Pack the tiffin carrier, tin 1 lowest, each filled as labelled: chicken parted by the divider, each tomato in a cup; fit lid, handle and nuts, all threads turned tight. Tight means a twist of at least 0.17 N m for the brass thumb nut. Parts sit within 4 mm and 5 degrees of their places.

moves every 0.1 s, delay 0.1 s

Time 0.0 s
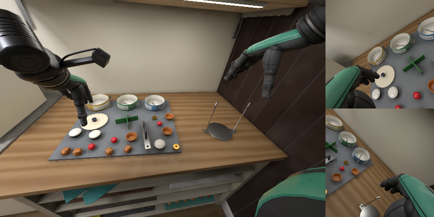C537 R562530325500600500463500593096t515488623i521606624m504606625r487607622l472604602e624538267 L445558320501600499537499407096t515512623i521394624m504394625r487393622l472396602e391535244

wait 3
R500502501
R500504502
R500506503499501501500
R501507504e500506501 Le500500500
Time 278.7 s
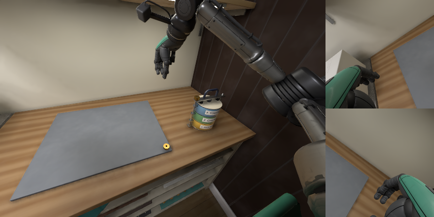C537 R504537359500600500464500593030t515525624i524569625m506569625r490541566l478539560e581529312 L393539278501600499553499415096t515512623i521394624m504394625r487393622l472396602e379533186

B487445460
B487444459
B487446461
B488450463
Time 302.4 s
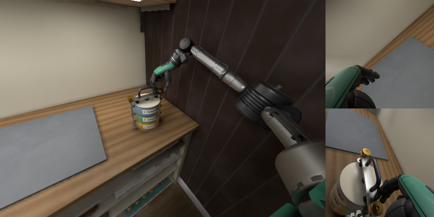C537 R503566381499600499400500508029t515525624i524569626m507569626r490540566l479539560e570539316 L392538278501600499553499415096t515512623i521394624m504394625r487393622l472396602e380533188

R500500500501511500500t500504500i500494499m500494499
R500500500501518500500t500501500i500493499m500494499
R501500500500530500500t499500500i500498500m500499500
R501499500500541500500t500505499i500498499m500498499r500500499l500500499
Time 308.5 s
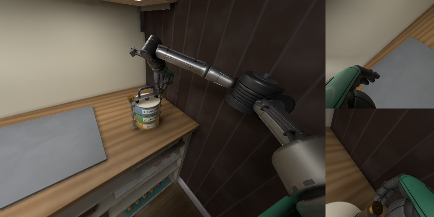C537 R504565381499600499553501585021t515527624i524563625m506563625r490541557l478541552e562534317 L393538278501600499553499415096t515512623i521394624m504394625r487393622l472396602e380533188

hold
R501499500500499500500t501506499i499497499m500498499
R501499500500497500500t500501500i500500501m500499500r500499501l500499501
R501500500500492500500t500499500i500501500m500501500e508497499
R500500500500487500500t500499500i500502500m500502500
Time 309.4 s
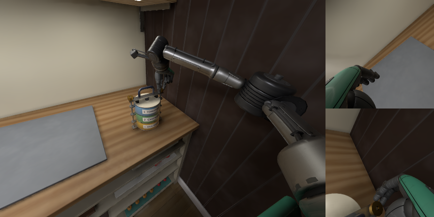C537 R504565382500600500516500599028t515524624i524566625m506567625r490541557l478541552e574535315 L393538278501600499553499415096t515512623i521394624m504394625r487393622l472396602e380533188

R500499499500451501500l501500503
R499499499500451501500t500501500i500502500l501499503
R500500500500451501500r500499506l501498503
R499500500500451501500l501498503
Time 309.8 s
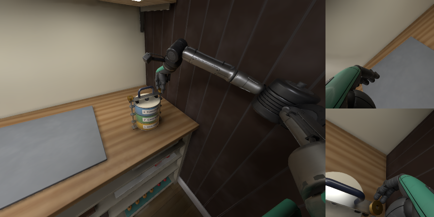C537 R503565382501600500459500591030t515524624i524569625m506570626r490541560l478540555e581537312 L392538278501600499553499415096t515512623i521394624m504394625r487393622l472396602e380533188

R500500500499451500500r500500504
R499500500499451500500r500500502l500500502
R500499500500455501500
R500500499500461501500r500500501e475497508
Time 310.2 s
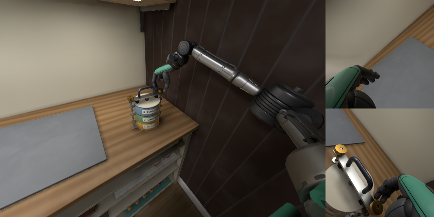C537 R503565382501600500411501546030t515524624i524569625m506570626r490540565l479538558e579539313 L392538278501600499553499415096t515512623i521394624m504394625r487393622l472396602e380533188

R500499499500473500500l500501501
R500499499500486500500
hold
hold
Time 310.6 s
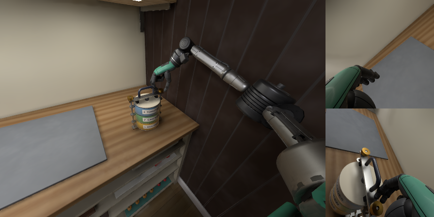C537 R503566381499600499400499508030t515524624i524569625m506570626r490540566l478539559e571538316 L392538278501600499553499415096t515512623i521394624m504394625r487393622l472396602e380533188

hold
hold
R500500500501502500500t500503500i499497500m500497500
R500500500501505500500t500505500i499495500m500494500
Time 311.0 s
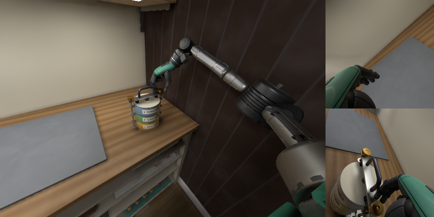C537 R503566381499600499400499507030t515524624i524569625m506570626r490540566l478539560e571539315 L392538278501600499553499415096t515512623i521394624m504394625r487393622l472396602e380533188

R500500500500511500500t500505500i500495500
R500499500500518500500t500505500i500495500m500494500
R500500500500530500500t500500499i500495500m500499500
R500500500500541500500t501503499i500499499m500498499
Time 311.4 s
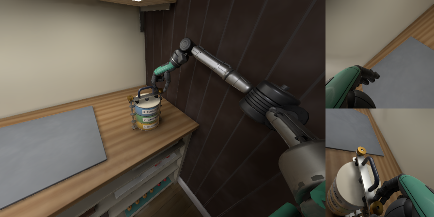C537 R503566382500600500402500521023t515527625i524565626m506565626r490540566l478539560e575539315 L392538278501600499553499415096t515512623i521394624m504394625r487393622l472396602e380533188

R501500500500547500500t501507498i499497499m500496498r500500499l501500499
R501500500500548500500t501512497i499496498m500494497r500500497l501500497
R500499500500549500500t501513497i499494498m499493497e502490499
R500499500500549500500r500500497
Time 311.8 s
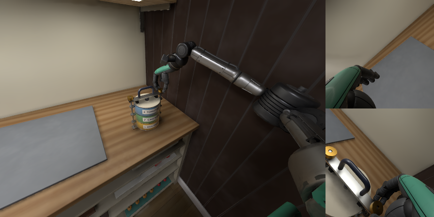C537 R503566382500600500437500578021t515528624i524564625m507564625r490540564l479539558e582537312 L392538278501600499553499415096t515512623i521394624m504394625r487393622l472396602e380533188

R500499500500549500500r500500497l501500498
R501499500500548501500t501511497m500494498l501501498
R501499500501548500500r500500497l500500498e471491509
R501499500501548500500r500500497l500500498
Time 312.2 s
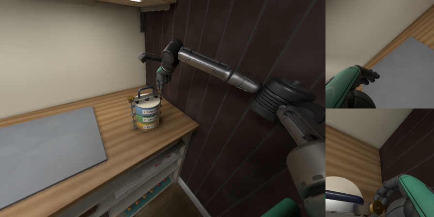C537 R503566382499600499499501600020t515529624i524564625m506564625r490540561l479540555e575534315 L392538278501600499553499415096t515512623i521394624m504394625r487393622l472396602e380533188

R501499500500542500500
R501499500500534500500r500501497l500501498
R501499500500520499500
hold
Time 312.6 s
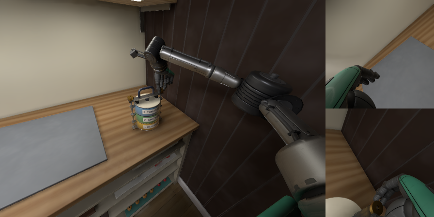C537 R503566381499600500550501586020t515528624i524564625m506564625r490540558l479540553e563533317 L392538278501600499553499415096t515512623i521394624m504394625r487393622l472396602e380533188

Rm500495498r499501499l500501499
hold
hold
R501499500500497500500t500506498i499497499m500497499
R501499500500495501500t500501500i500501500m499500500r501500500
